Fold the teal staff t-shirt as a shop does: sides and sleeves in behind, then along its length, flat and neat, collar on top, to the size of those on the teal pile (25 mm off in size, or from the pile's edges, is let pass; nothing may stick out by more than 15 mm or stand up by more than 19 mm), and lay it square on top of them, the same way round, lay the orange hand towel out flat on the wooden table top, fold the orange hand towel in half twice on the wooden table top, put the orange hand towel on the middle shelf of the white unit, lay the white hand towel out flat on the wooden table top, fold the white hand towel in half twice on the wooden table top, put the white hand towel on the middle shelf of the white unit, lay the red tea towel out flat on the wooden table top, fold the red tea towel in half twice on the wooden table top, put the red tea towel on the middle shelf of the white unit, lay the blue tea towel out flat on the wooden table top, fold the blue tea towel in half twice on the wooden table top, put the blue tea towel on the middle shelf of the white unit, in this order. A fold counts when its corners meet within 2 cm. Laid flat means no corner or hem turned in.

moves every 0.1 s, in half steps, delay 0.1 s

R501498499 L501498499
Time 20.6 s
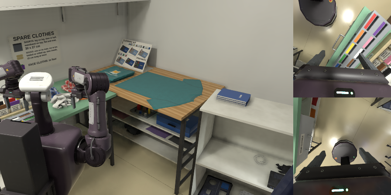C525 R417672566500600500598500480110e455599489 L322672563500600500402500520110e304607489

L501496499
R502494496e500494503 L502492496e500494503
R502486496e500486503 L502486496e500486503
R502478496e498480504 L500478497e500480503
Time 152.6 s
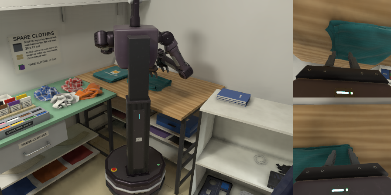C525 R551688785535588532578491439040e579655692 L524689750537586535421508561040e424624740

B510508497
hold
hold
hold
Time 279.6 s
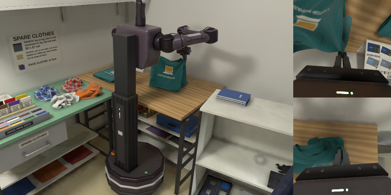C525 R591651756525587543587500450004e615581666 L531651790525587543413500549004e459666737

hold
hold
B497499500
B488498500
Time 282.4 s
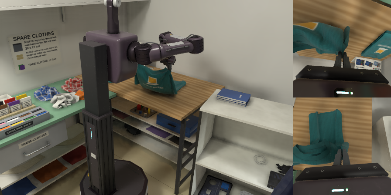C525 R553651689525587544587500451004e577581599 L492651723524587544413500549004e420666670

hold
hold
hold
hold
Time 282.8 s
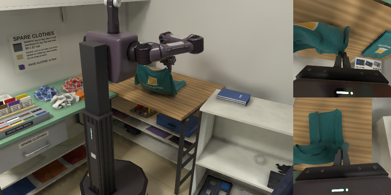C525 R553651689525587544587500451004e577581599 L492651723524587544413500549004e420666670

R496506493 L495508494
R493516483499500501500 L491518487499500501500
R487528474497500503500 L486526478497500503500
R486534469496500501500 L482534471496500501500
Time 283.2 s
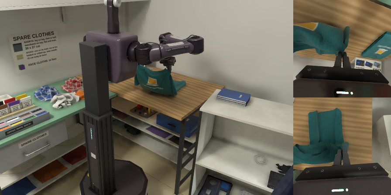C525 R552654687524587543587500451004e577583598 L491654721524587543413500549004e416666668

R484538466496500501500 L481540469496500501500
R484538466497500503500 L480540472497502503500
R485538468497502503500 L480538472497502503500
R484540466494502502500 L481540469494500502500
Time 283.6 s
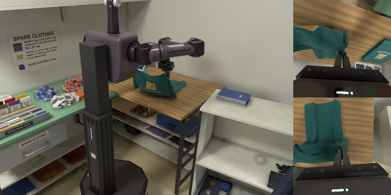C525 R549662680523589540587500451004e578587596 L487662715523589540413500550004e406666662

R484540466494500502500 L481540469494500502500
R482538468e502510493 L482538471494500502500
R482538468497500503500e502510493 L481538469
R482538468494500502500e499520496 L479540468496500504500
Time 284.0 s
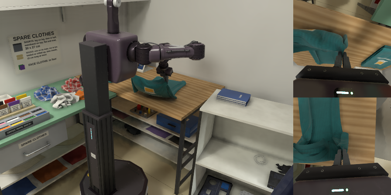C525 R545672672521591537587500450004e578590594 L483672708521591537413500549004e397665659

R481540466493500504500e504522496 L479540468496500504500
R482540468496500504500e501518492 L481540469494500502500
R482538468496500504500 L481540469494502502500
R479538468494500502500 L479540468494500502500
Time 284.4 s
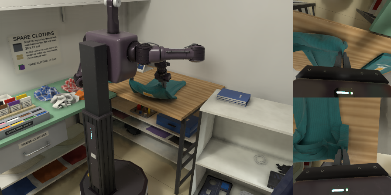C525 R542681666519592534587500450004e579595593 L479680702519592533413500549004e388662656

R481536469494500502500 L481538469494500502500
R481536469494500502500 L482536471496500504500
R482536471496500501500 L482534471496500504500
R482536471497500503500 L482536471
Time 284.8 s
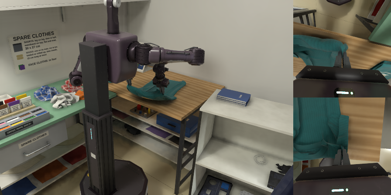C525 R537690659517594529587500450004e578599592 L475690694517594530413500550004e380658657

R483532472497500503500 L482534471496500501500
R483532472497500503500 L483532472496500501500
R483532472496498501500 L483532472496500501500
R485530474496500501500e500512500 L483532472497500503500
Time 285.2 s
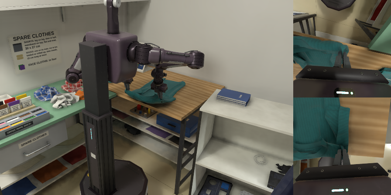C525 R534697653515595527587500451004e578604591 L471697688516595527413500549004e374654661

R485530474497500503500e497508497 L485530474496500504500
R486528475497500503500 L486528475
R489522478 L489522478497500500500
R491514484499500501500 L490516485499500501500
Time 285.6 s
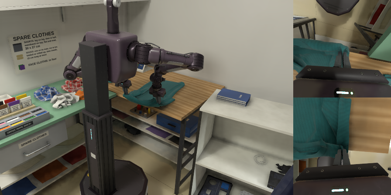C525 R531704648514596524587500450004e578606590 L469703684514596525413500550004e371650666

R495506491 L494508490
R497502497
hold
hold
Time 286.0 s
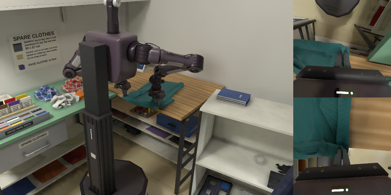C525 R531705647514596524587500450004e578607590 L468705683513596524413500549004e370650667

L499500499
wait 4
R502498506 L504498504
R508496515499500501500 L509496513497500500500
R514496522496500501500 L513496523
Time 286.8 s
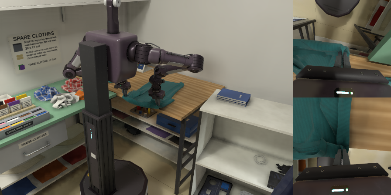C525 R531705648513596524587500450004e578606590 L469705684513596524413500550004e372652662

R515498526 L514498528499500501500
R517498531499500501500 L517498531498500504500
R517498531497500503500 L517498531497500503500
R515502529496500501500 L517502528
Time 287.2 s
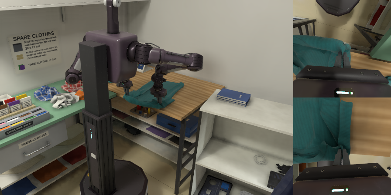C525 R535704654512597522587500450004e577606594 L472704690512597521413500549004e381658652

R514504528 L515504526499500501500
R514508525499500501500 L514508528497500503500
R513512523497500503500e496498520 L513512523
R512512519 L509512519499500501500
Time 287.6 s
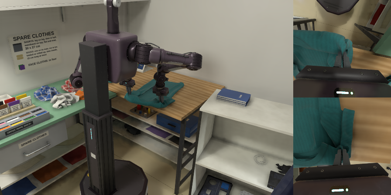C525 R538706660511598519587500450004e577606598 L476706696511598519413500549004e389662649

R508508515499500501530 L505508514499500501530
R502504506 L502504506
hold
hold
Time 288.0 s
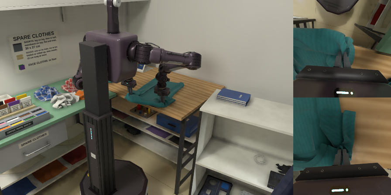C525 R540708663510598518587500450017e576606599 L478708699510598518413500550004e392663648

hold
hold
hold
hold
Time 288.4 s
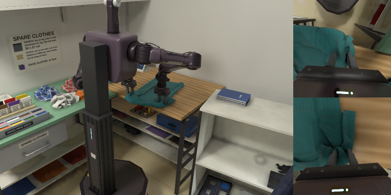C525 R540708663510598518587500450034e576606599 L477708699510598518413500550034e391663649

R499498499 L497498500
R499488496 L496488498
R499476493 L495476497
R498464491 L493464495
R498456491 L492456497
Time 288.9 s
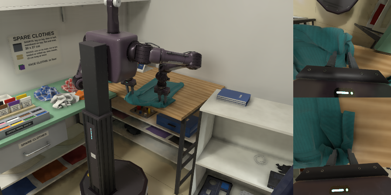C525 R540703662510598518587500450034e577604598 L477703698510598518413500550034e392663647

R500454494 L493456498
R500456497 L496458501e524508484
R498460504503502497500 L501460507503502497500e520508493
R501464513509504495503 L505464514507504496503e509506508
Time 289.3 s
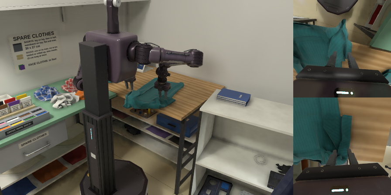C525 R540695661510598519587500450034e578600596 L476695699511598518413500550034e395664644

R502466533510504494500 L517466528512504495500e516508524
R505466551510504494505e495482531 L530468543513506494505e531512534
R507470568512506492500e492484542 L543472561513506494500e546514542
R510474577513506494500e487490546 L551474567512504492500e555512547
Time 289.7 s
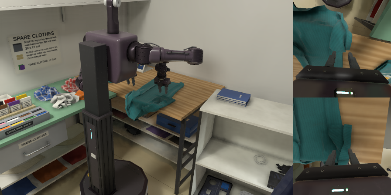C525 R541687670515595526585501447039e577597601 L481687706515595526415499553039e401666650

R507480568509504495500 L546478558510504494500e548508543
R505484551507504496500 L532484542507504496500e535504533
R501490526 L516490521
R500494506
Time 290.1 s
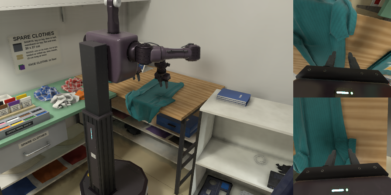C525 R543684684520593531583501444039e575596608 L490684718519593531417499555039e409667657

hold
hold
hold
hold
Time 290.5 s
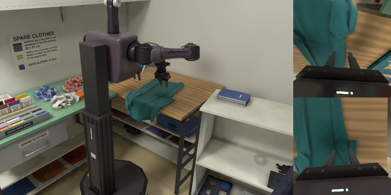C525 R543683684520593532583501444039e575596608 L490683718520593532417499555039e409667657

R499500499 L499500501
R499502499 L499500501
L500500500
hold
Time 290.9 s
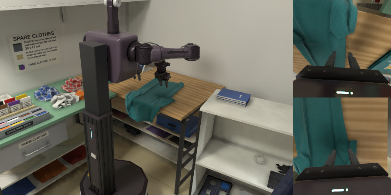C525 R543684684520593532583501444039e575596608 L490684718520593532417499555039e409667657

R499498499
hold
hold
B503500500
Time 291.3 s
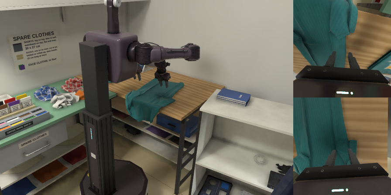C525 R543684684520593532583501444039e575596608 L491684718520593532417499555039e409667657

B508502500
B516503500
B524504500
B531506500
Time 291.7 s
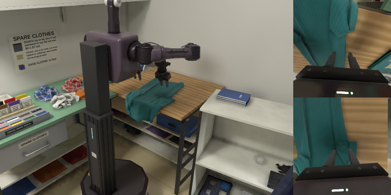C525 R545683688520593532583501444039e578596614 L493683722520593532417499555039e413667663

B537507499
B542508499
B546508500
B548509500
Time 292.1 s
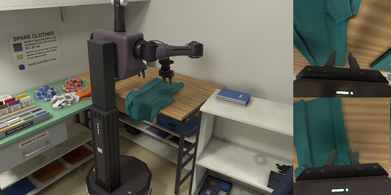C525 R556684706520593532583501444039e587596630 L503684740520593532417499555039e421667679

B550510500
B551510500
B551509500
B549509499
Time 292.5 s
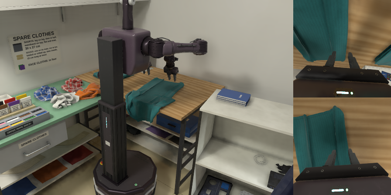C525 R565684723520593532583501444039e598596650 L512684758520593532417499556039e432667699

B546509499
B542508500
B537506500
B531505500
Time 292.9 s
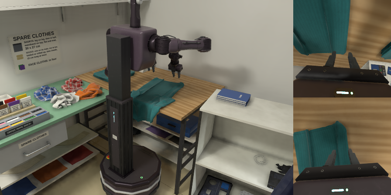C525 R575684741520593531583501444039e607596666 L522684775520593531417499556039e441667716

B525505500
B518504500
B510502500
hold
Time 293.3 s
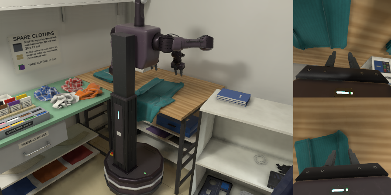C525 R580684750520593531583501444039e611596674 L527684784520593531417499556039e445667723

hold
hold
hold
hold
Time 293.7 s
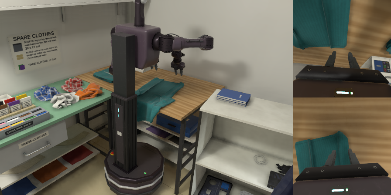C525 R580684749520593532583501444039e611596674 L527684784520593532417499556039e446667723

hold
hold
hold
hold
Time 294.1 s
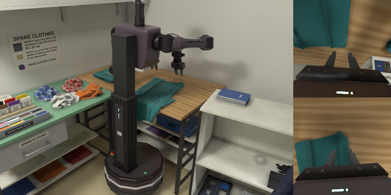C525 R580684750520593531583501444039e611596674 L527684784520593531417499556039e446667723

hold
R496510514499500501500 L507510505499500501500
R493520528496500501494 L515522511496500501494
R490532543494500502500 L520532517494500502500
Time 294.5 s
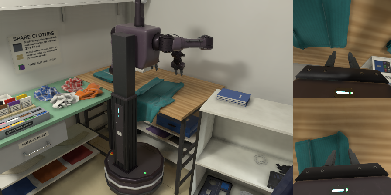C525 R579686753519593530583501444039e610597677 L529686785519593530417499556039e448667724

R488538553493500504489 L524540521493500504489
R487540552493500504500 L526542520493500504500
R489538545493500504484 L525538516493500501488
R492538536493500504500 L519536512493500501500
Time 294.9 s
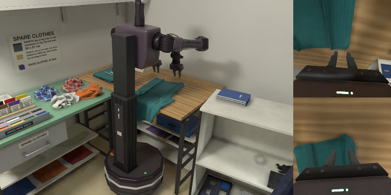C525 R577695764516596524583500444039e603602689 L535695790517596525417500556023e454667727

R494536527494500502480 L514534509493500504496
R496534517494500502500 L510532505494500502500
R499532508496500501479e483512517 L506532500496500501500
R500530503e490510509 L501530499
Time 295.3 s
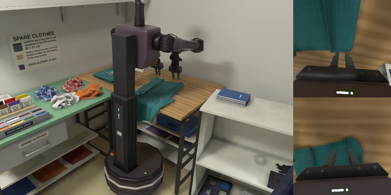C525 R577703769514597520583499444018e598606695 L537703792515597520417501556019e457667729

R500528500e491510508 L500528500500500500497
R500528497e493514504 L500526500
R500526497500500500497 L501524499
R500524497 L501522499
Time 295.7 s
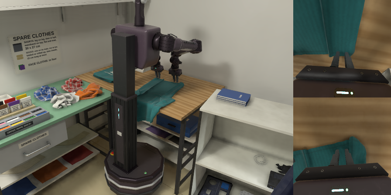C525 R577709769515597519583499444015e597609696 L538709792514597520417501556016e456667730

R501522499 L499520499
R501518499 L499516499
R503512497 L499510499500500500497
R506504500503500500497 L507504502500502500500
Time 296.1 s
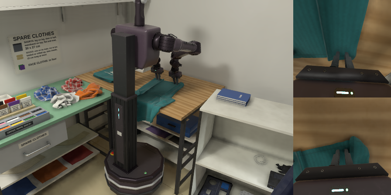C525 R577714769515597520583499444015e596611696 L538713792515597520417501556016e455667730

R514504504503502500508 L515504508501502499500
R525504510501502499500 L527502516504502499500
R532504515503504497500 L533502522504504499500
R535504515504504496500 L536502522503504497500
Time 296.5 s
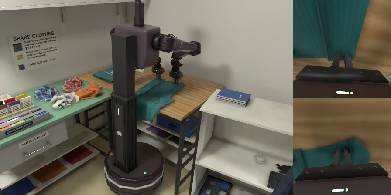C525 R581714771515596521582500443012e596612696 L543713795515596522418500557013e459666735

R535504515504504496500 L537502521503504497500
R536504513503504497500 L537502521504504496500
R533504513503504497500 L537502521504504496500
R536504513504504496500e497498505 L537502521504504499500
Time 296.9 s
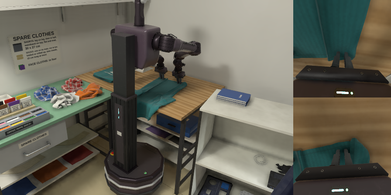C525 R588713774518596523581500441013e596612696 L550713799518596523419501559013e464664740

R536504513506504498500 L537502521504504499500
R536504513504504499500 L537502521504504496500
R536504513503504497500 L537502518504504496500
R535504512504504496500 L537502518504504496500
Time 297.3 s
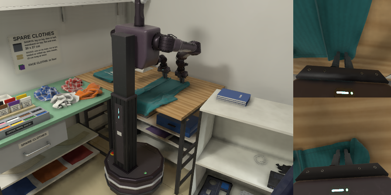C525 R595713778520595526579501438013e596611696 L558713804520594526421500562013e469662745

R533504510 L539502519
R536504511503504497500 L537502518503504497500
R535504512504504496500 L539502516506504498500
R535502512504504496500 L537502518506504498500
